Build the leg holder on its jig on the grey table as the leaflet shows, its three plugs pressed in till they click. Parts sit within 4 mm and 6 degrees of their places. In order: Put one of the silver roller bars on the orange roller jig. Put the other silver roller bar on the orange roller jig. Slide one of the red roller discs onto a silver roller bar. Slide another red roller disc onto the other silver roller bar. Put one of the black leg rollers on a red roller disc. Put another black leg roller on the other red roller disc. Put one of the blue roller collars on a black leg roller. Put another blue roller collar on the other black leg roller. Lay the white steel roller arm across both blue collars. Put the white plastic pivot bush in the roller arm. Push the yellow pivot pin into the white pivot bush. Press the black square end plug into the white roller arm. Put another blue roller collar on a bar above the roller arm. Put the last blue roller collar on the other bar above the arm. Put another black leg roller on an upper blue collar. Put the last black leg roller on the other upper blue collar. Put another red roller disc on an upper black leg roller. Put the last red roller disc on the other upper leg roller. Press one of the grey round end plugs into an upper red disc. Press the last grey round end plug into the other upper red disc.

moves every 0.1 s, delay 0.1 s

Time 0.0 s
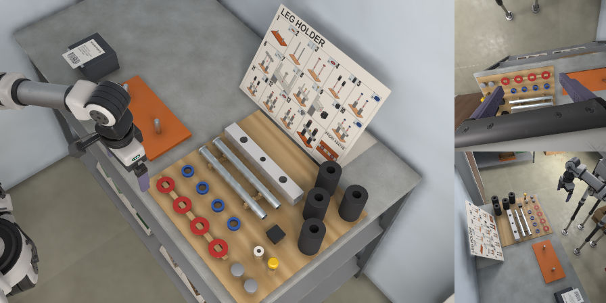C556 R443740399501600500433501574110e360708422

hold
R500497500
R500491500e500491500
R500482500e500482500
R500476500e500477500
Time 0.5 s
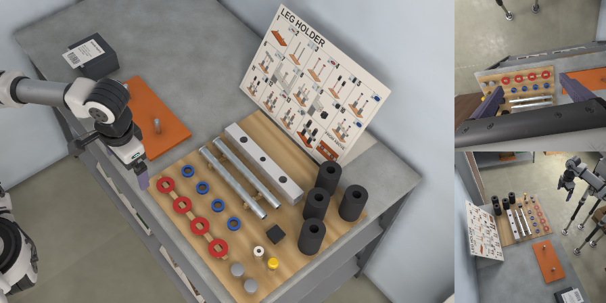C556 R443736399501600500433501575110e360704422

R500474500e501477500
R500476500e501477500
R500478500e500477500
R500482500e499479500
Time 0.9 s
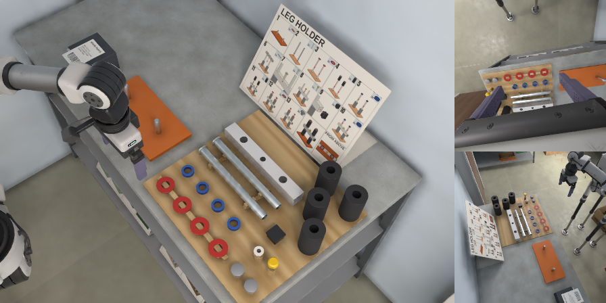C556 R443725399501600500433500575110e360695422

R500489500e499485501
hold
hold
hold
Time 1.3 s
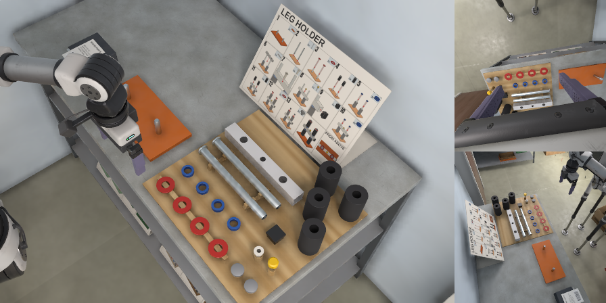C556 R443723399500600500433501574110e360691422

hold
hold
R508509504502495498500
R517519509503489497500
R526529514505483496500e512505506
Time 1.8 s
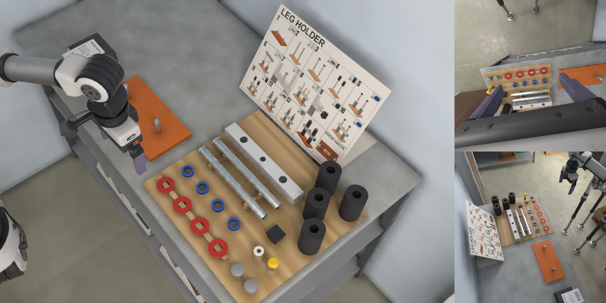C556 R445725400502600502430500571110e361691422

R531534518507480495500e519510510
R534537520508478494500e525516514
R534536520508477495460e529515513
R534536519508477495460e531512510
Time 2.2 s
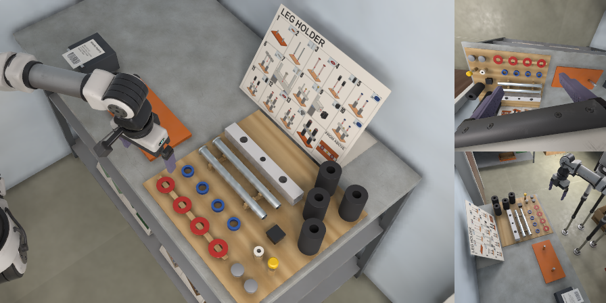C556 R458740407507599512412500547110e371696427

R534536520509478496460e536516510
R534536520510478497500e539514508
R534536520510477498460e541509504
R533535520510477498460e543504499
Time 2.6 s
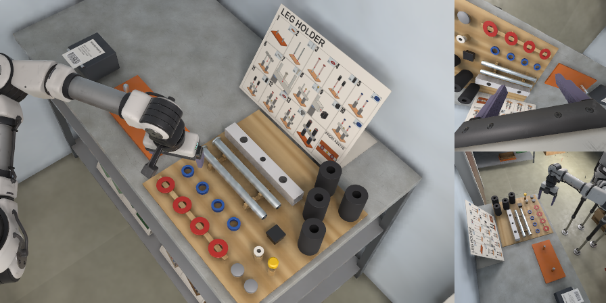C556 R472755416504596527401499516082e387701430

R532535520509478499460e545506497
R531535520510478500500e548511496
R531536519510477501500
R530537518509477502500
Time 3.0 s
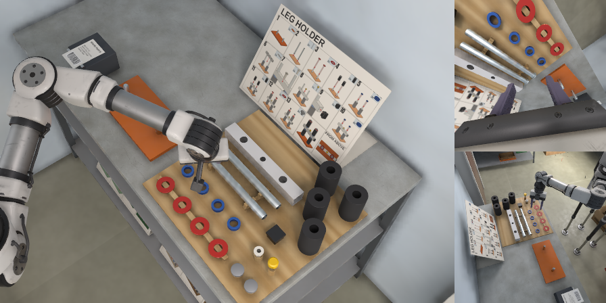C556 R485770424493592539401499483046e408705428

R528538517509478502500e551516486
R524540515509478503500
R521540513509479503500
R513536508507482503500
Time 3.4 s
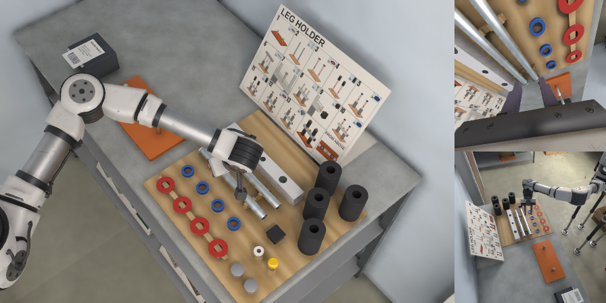C556 R497787431475585545412499452035e429715422

R506528504505487502500
R501515502502493501500
R500505500
hold
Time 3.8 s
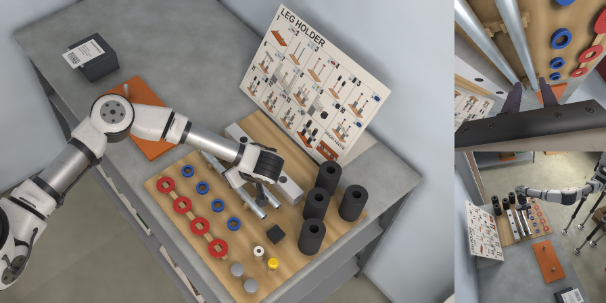C556 R499797433465582545421500438035e435721419

hold
R500508500
R500516500
R500521500
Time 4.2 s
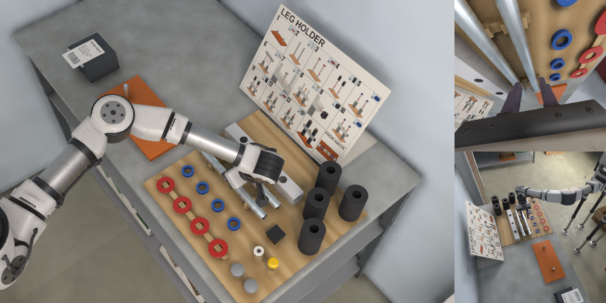C556 R499799433465582545421500438035e435722419

R500521499
R500520499
R500517500
R499510501
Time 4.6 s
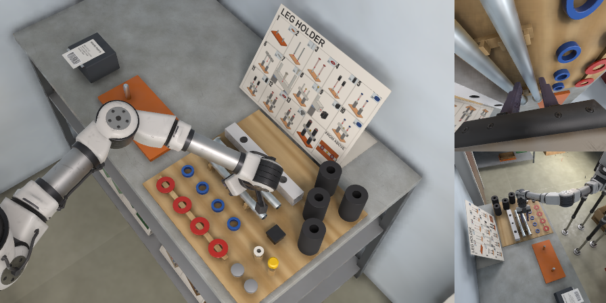C556 R499807432465582545421500439035e436727419

hold
R500500500
R500500500500500500476
hold
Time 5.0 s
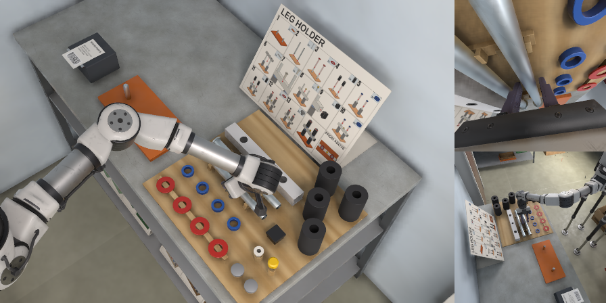C556 R499809433465582545421500438035e436728419

R500500500
hold
hold
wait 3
R500487500
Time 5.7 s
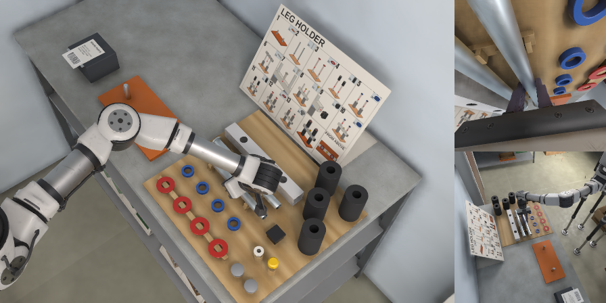C556 R499809433465582545421500438022e436728419

R499473500500499498500
R494463504498496492500
R486461508495493487500
R477461516493490483500
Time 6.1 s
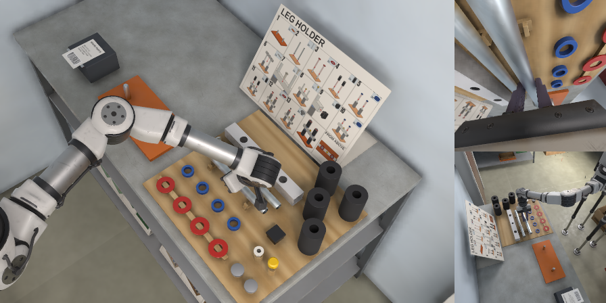C556 R497798433470586542424505436022e427719424

R470463520493488481500
R466467524493488480500
R464470526493488480500e425492516
R463473528492488480500
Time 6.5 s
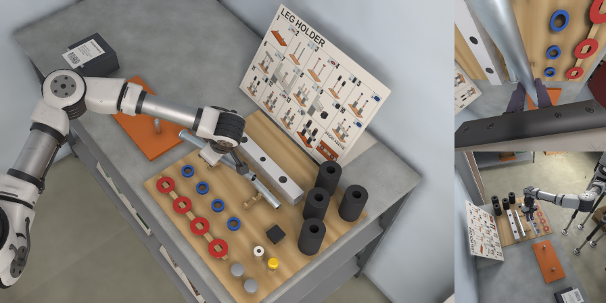C556 R485783442490595529438517423022e398712432

R462475529492489480500
R462476529493489480500
R462477530493488480500
R462479531493488480500
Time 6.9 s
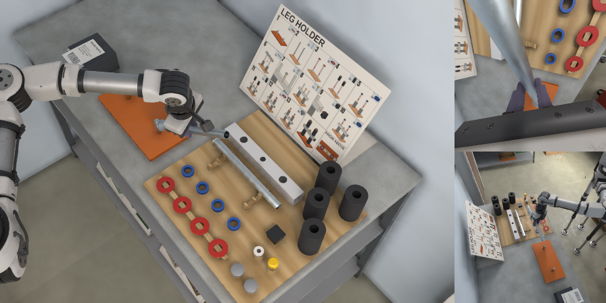C556 R468773454515597519459524412022e366715432

R462480533493489480500
R462481533493489480500
R461481535492488480500
R462483536492488480500
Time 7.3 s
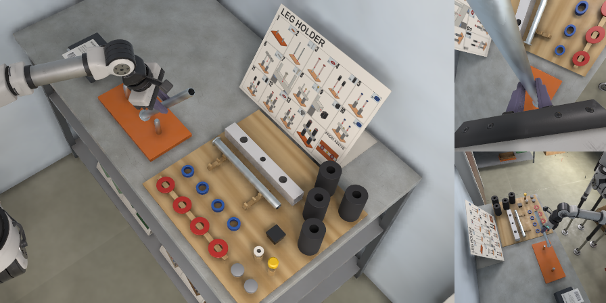C556 R452764468541590514482523404022e343725426

R462484537493489480500
R462487538493489480500
R463488540493488480500
R465493542493488481500
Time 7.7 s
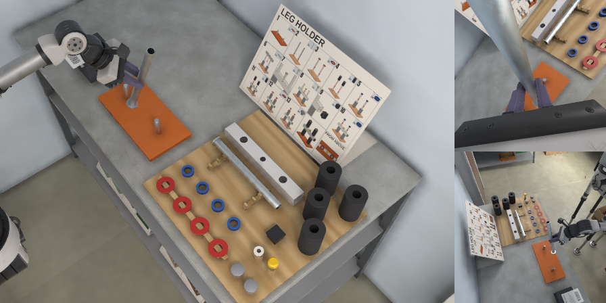C556 R436758484564576513504514401022e331738419

R468498542494489481500
R477505535495492485500
R487509525496494490500
R495506513498496495500
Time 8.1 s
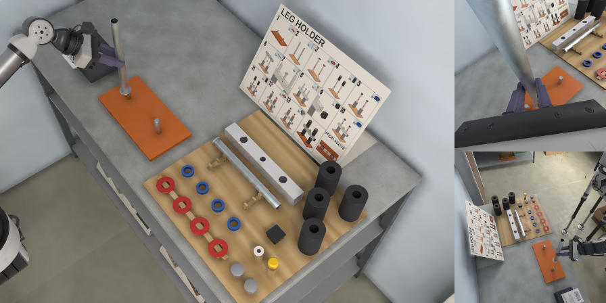C556 R424759500579560517520502402022e331748417

R498502504500498498500
hold
hold
R498500510
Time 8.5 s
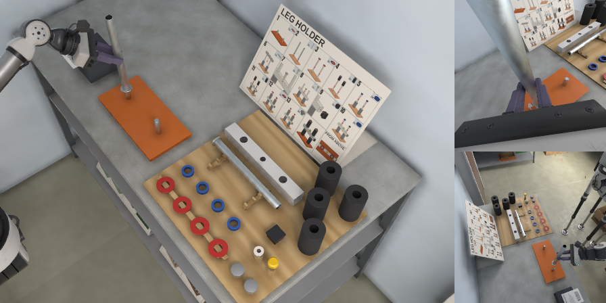C556 R423760502580557519522501403022e331749417

R495502519500501499500
R495506519
R496509513
R498506507
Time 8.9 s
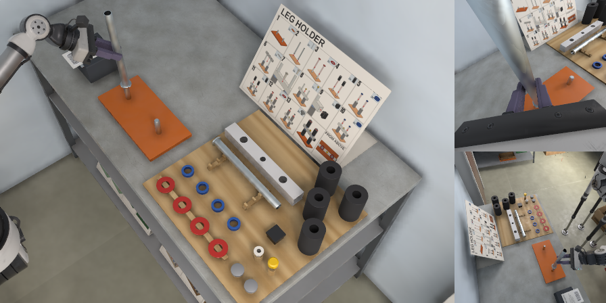C556 R421762509580557518521500402022e335750420

hold
hold
hold
hold
R499499500500499500500
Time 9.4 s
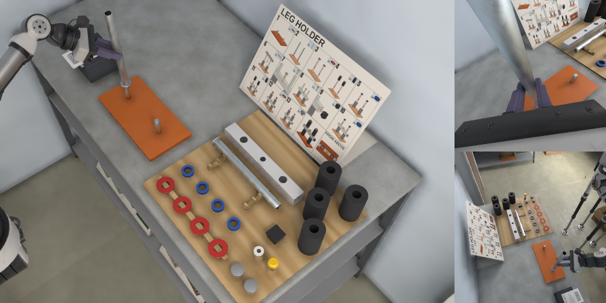C556 R421763510580557518522500402022e336750420

R499500500
R499502500
R500504500
R500504500
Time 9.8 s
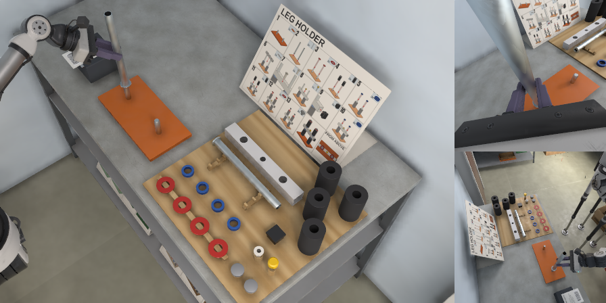C556 R421764510580557519522500403022e335750420

R500504499
R500504500
R500503500
R500501500501500499500
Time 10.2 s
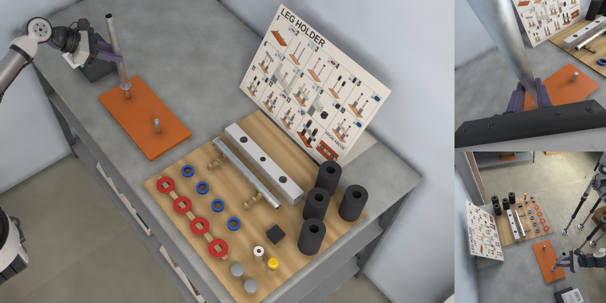C556 R421766510580557518522500403022e336751420

hold
hold
hold
R501509501
R501519501
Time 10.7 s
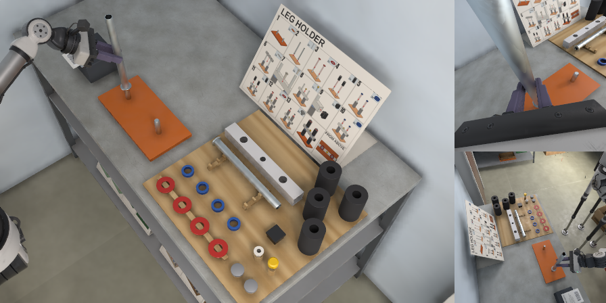C556 R421766510580557518522500403022e335752420

R501525501
R500524502
R500519501
R500513501501500499500
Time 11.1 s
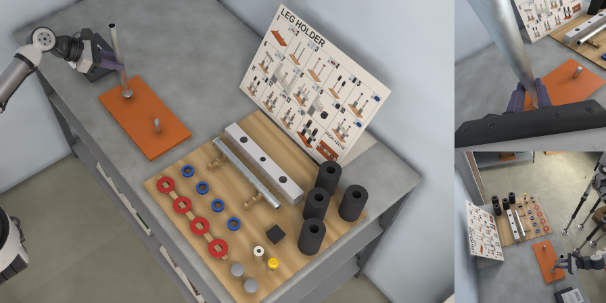C556 R421777510580557518522500402022e336757419

R500506501
hold
hold
R500500500500500500500
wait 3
R500500500500500500514
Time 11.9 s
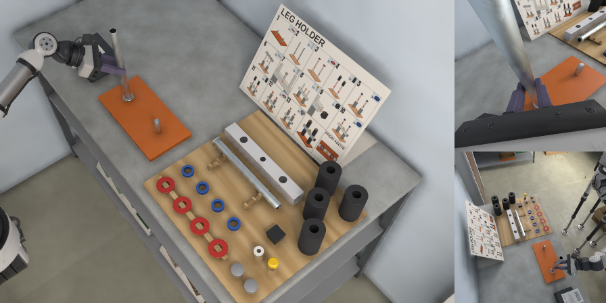C556 R421779510580557518522500402022e336758418

hold
hold
hold
hold
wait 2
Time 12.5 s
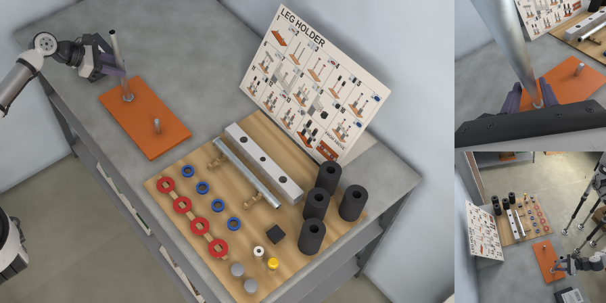C556 R421779510580557518522500402036e336758418

hold
hold
hold
hold
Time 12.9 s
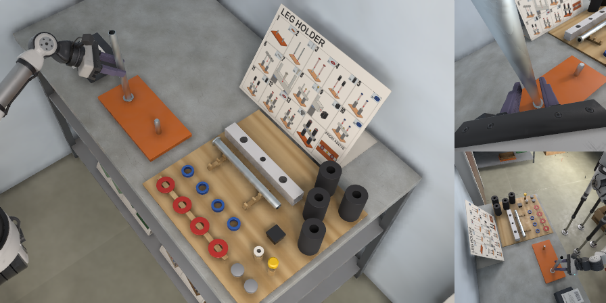C556 R421779510580557518522500402036e336758418

R489496498501500500500
R478492495
R476491490502501503500
R483494484502503506500
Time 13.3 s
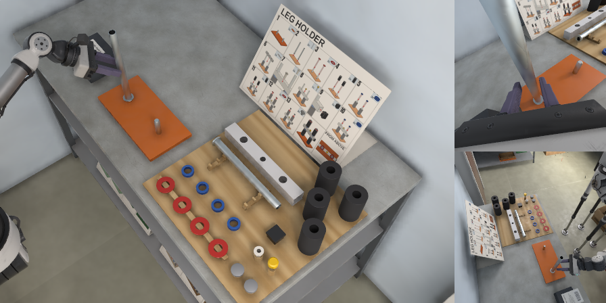C556 R415777509580557519522501402036e332758415

R496499474503506510500
R508502465504507513500
R522505459506509516500
R531508458506510518500
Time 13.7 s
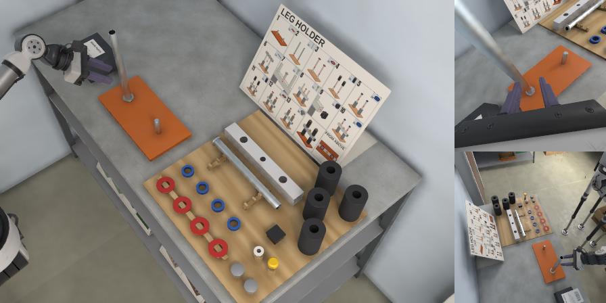C556 R415776497572568516513509401036e326753412

R537509460506511518500
R540509464506510518500
R542509467506510519500
R543508469506511519500
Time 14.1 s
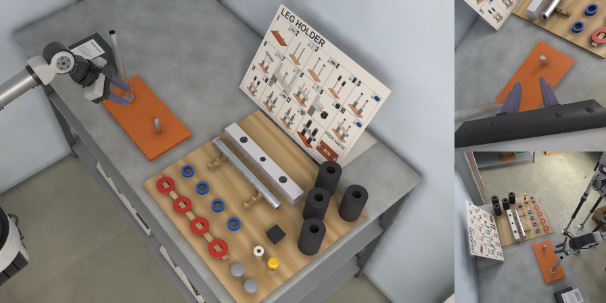C556 R431780480553584514494520402036e331741419

R544507471506511518500
R545507472507510518500
R546507473507510518500
R546506475507510519500
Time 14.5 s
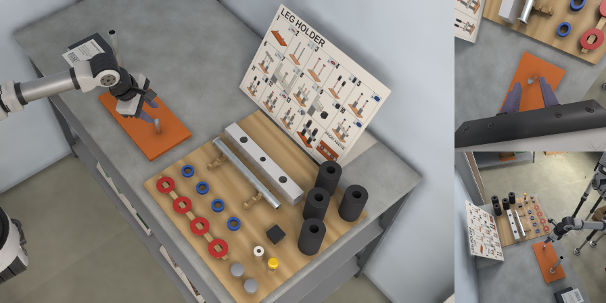C556 R450783468531594516473525407036e350729429

R546505477507510519500
R547505477506510518500
R547505478506510518500
R547505478507510518500
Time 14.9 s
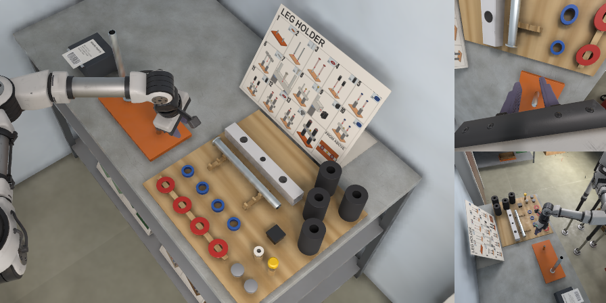C556 R470786458507597522453523415036e380720435

R548505478507511519500
R548506479507511519500
R548506479507510518500
R547508479507510518500
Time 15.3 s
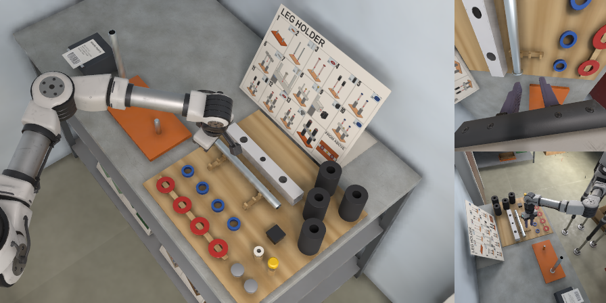C556 R490788449484593532435515425036e414718429

R543512481506510517500
R537517484506509515500
R524519490505507512500
R512519494503505508500
